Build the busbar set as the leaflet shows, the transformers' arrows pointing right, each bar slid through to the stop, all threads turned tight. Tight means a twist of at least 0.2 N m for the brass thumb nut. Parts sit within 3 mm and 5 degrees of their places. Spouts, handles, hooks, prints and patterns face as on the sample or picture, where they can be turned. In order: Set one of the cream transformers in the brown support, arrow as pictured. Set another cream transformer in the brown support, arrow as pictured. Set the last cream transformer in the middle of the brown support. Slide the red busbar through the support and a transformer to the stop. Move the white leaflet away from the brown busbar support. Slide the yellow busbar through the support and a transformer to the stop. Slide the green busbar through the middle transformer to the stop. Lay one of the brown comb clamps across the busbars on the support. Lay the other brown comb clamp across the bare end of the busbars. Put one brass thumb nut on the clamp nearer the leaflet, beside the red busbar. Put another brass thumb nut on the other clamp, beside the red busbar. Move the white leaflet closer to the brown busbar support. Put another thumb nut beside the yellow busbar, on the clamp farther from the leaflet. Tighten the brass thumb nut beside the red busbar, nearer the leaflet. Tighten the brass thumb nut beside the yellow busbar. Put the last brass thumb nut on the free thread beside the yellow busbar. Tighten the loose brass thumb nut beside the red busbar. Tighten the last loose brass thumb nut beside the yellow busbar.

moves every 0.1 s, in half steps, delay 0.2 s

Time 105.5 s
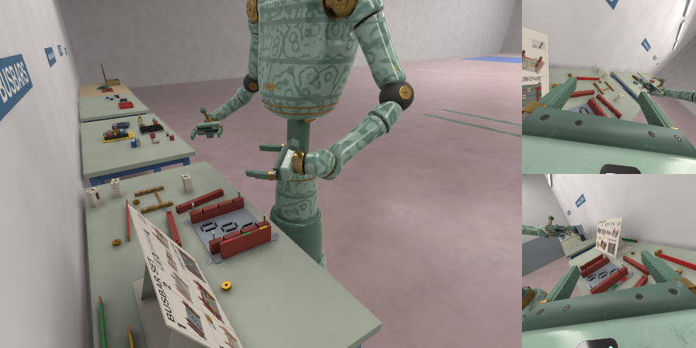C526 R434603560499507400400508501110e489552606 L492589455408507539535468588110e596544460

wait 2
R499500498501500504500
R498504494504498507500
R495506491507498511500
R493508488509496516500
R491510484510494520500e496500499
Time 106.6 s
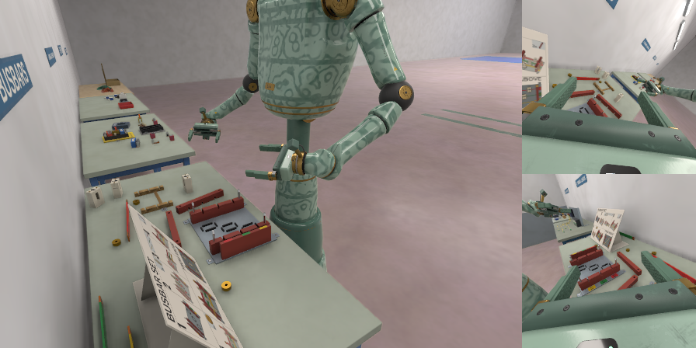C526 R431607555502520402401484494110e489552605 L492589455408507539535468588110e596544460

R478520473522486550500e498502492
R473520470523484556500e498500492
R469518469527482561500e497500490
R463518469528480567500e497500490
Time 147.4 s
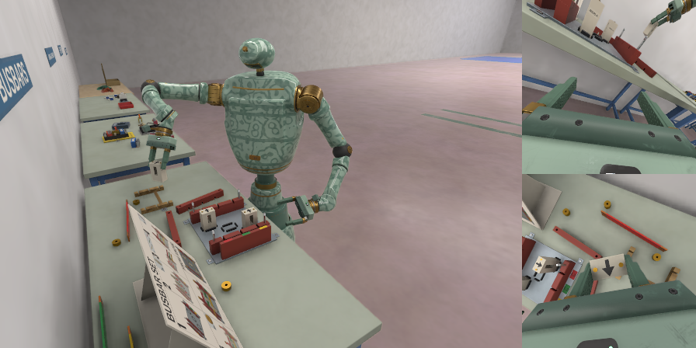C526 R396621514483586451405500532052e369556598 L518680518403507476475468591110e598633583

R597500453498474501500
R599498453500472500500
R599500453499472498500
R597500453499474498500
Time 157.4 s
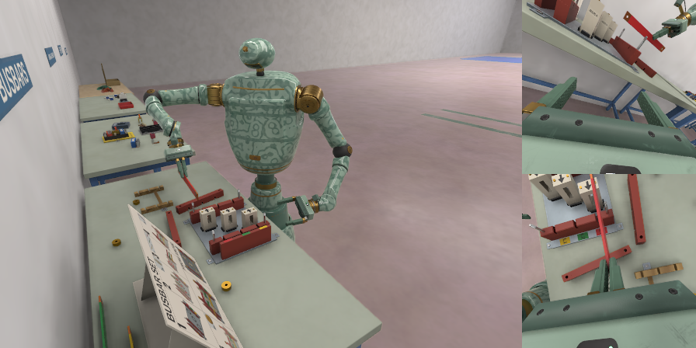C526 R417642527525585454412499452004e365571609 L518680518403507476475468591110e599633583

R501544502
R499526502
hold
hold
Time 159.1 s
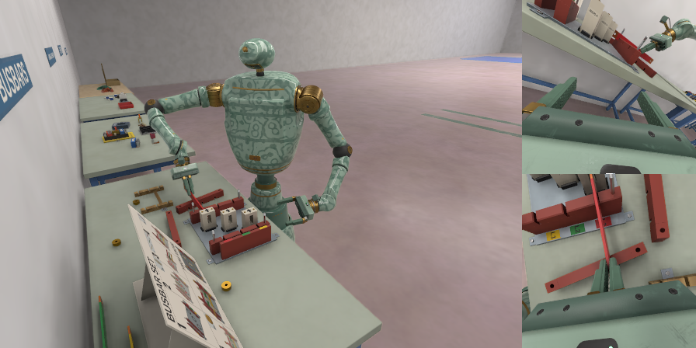C526 R420658524526585455413500450004e368580601 L518680518403507476475468591110e599633583

R526498458e519502454
R530498451
R534496448498500499500
R534496448
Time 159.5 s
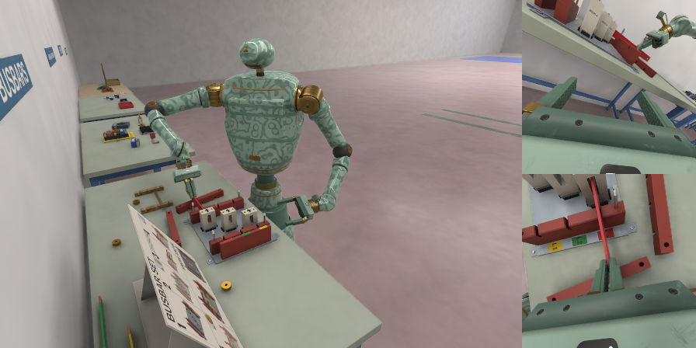C526 R425658515526585454413500450004e372581591 L518680518403508476475468591110e599633583

R532496448
R532496448
R532496448496500499500
R528496451
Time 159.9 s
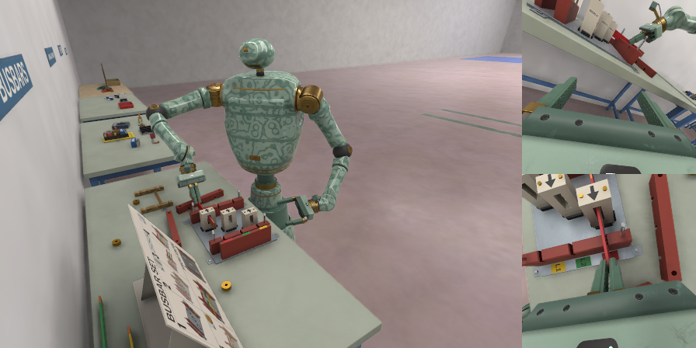C526 R432658503527585454413500450004e378583580 L518680518403508476475468591110e599633583

R521494463
R517494471
R508500485
R501496498
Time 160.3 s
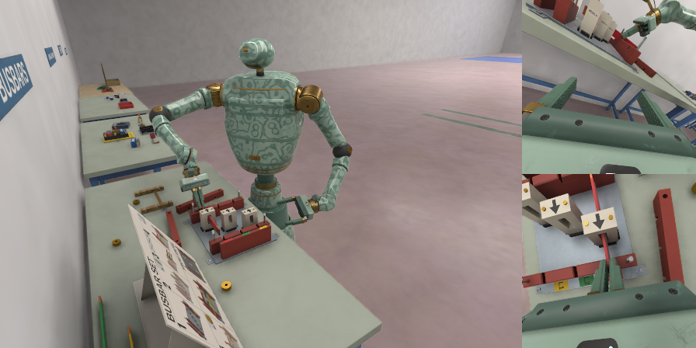C526 R437658494527584453413500450004e384584573 L518680518403508476475468591110e599633583

hold
hold
hold
R503496497
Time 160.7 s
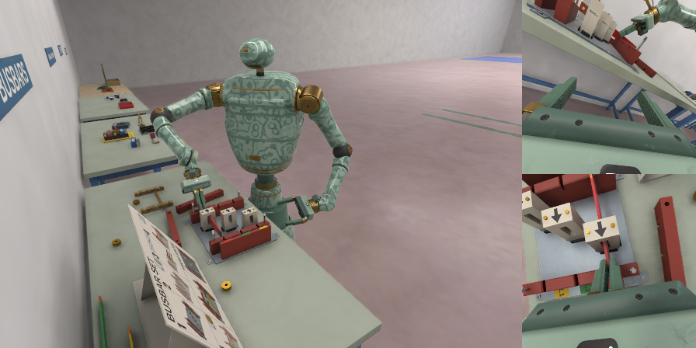C526 R438658493527584453413500450004e384584573 L518680518403507476475468591110e599633583

R505496495
R506498490
R507498488
R509498487
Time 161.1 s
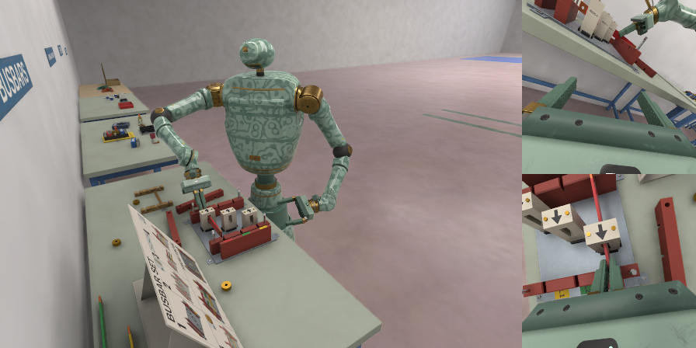C526 R439658492527584453413500450004e385584572 L518680518403507476475468591110e599633583

R509498487500500500500
R508498490
R504498491500500500500
hold
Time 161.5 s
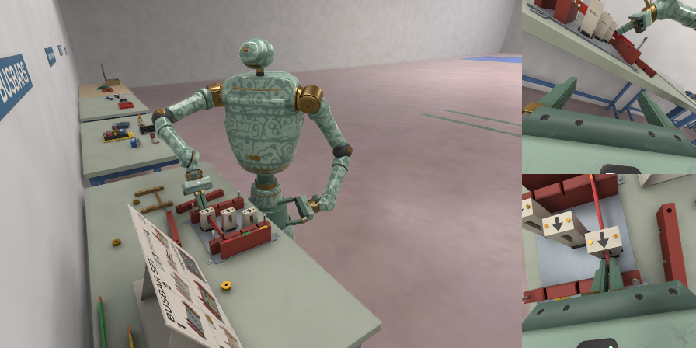C526 R440658489526585454413500450004e388584569 L518680518403507476475468591110e599633583

hold
hold
R500498500500500500514
hold
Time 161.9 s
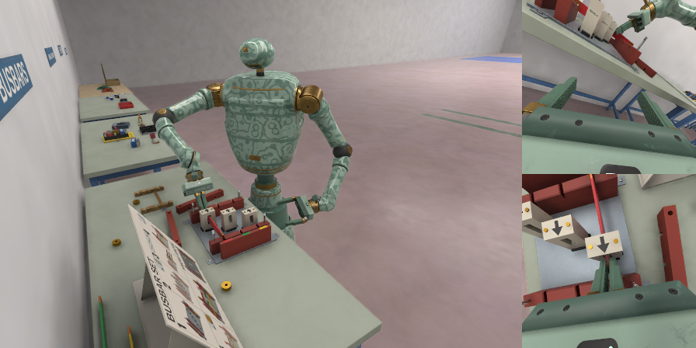C526 R441658488526585454413500450004e388584568 L518680518403507476475468591110e599633583

hold
hold
R499500504
R494500510
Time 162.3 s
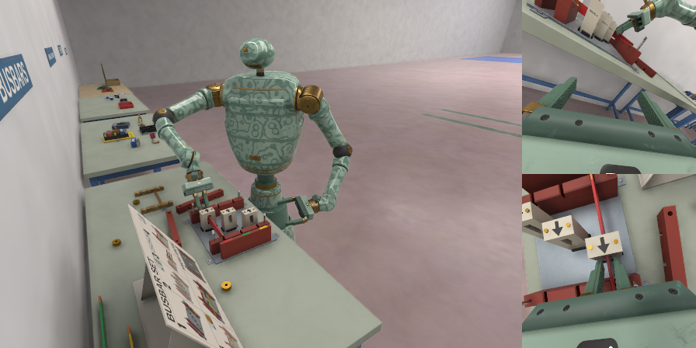C526 R441658488526585454413500450018e388584568 L518680518403507476475468591110e599633583

R489500520
R485500529
R480500534e477490523
R479498537
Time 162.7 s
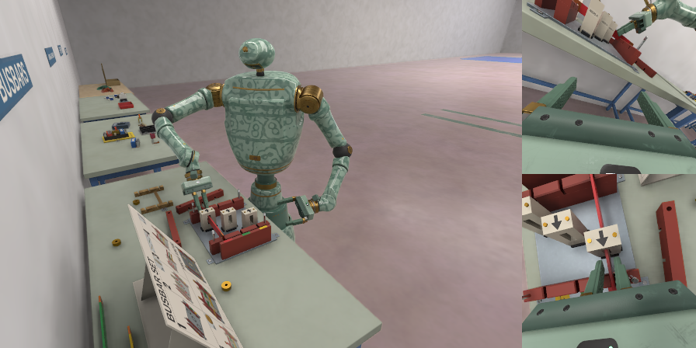C526 R438658492526585454413500450018e385584571 L518680518403507476475468591110e599633583

R482498532
R487500522
R493502512
hold
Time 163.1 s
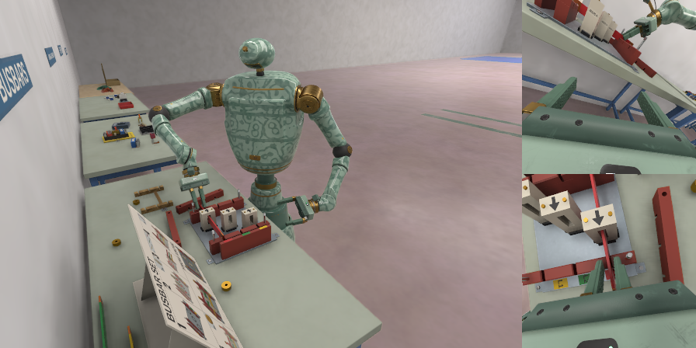C526 R435658498526585454413500450018e381582577 L518680518403507476475468591110e598633583

hold
R500498500500500500481
hold
hold
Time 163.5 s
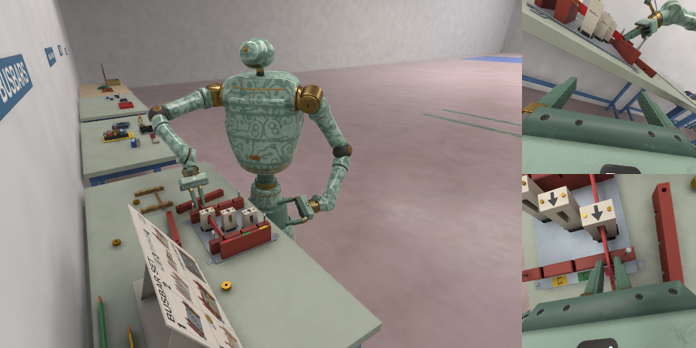C526 R434658499526585454413500450013e380582577 L518680518403507476475468591110e598633583

hold
hold
R505498495
R509498487
R515498477
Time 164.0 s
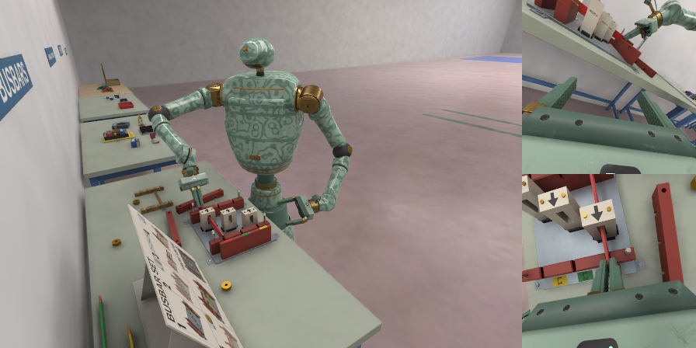C526 R435658498526585454413500450004e381582577 L518680518403507476475468591110e598633583

R517498471
R516498473
R511498480
R509498487
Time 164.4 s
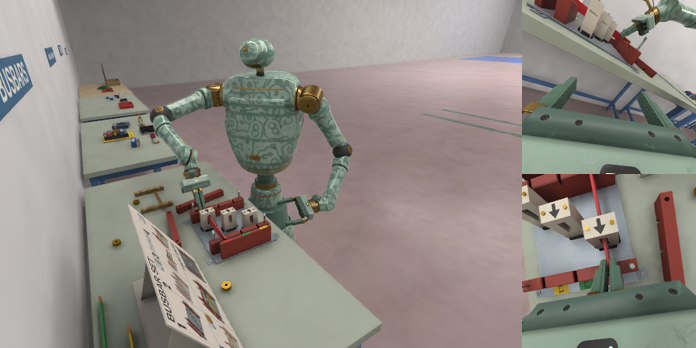C526 R438658493526586455413500450005e385583572 L518680518403507476475468591110e598633583

R508498490
hold
R506498490
hold
